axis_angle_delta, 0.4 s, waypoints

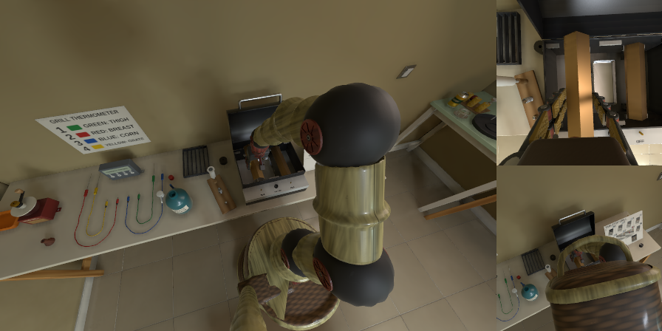R 486 -14 210, 22 -1 -98, -7 -100 0, 55. Base. Camera 41 168 953, 51 -17 -85, -31 -95 0

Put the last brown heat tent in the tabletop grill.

position: 0.0 -0.1 -0.4; rotation: -0.86 -0.13 -0.50 0.5; gripper: 4.6
base: 0.0 0.0 0.0
